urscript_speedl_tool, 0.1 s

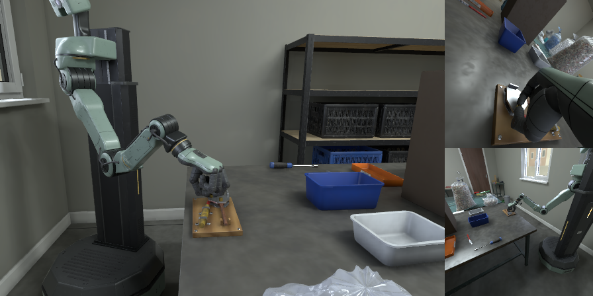R -29 330 774, 11 99 -10, 94 -14 -32, 0, tips 22 44 128, 25 68 130, 8 53 77, -13 51 68. Base. Camera 361, 0 22 98, 100 -1 0

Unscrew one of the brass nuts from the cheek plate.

speedl(in_tool([0.004, 0.002, -0.002, -0.03, 0.00, -1.44]), a=5)
rq_move(255)
set_thumb([0.000, 0.000, 0.000])
set_index([0.000, 0.000, 0.000])
set_middle([0.000, 0.000, 0.000])
set_ring([0.000, 0.000, 0.000])
set_base([0.000, 0.000, 0.00])
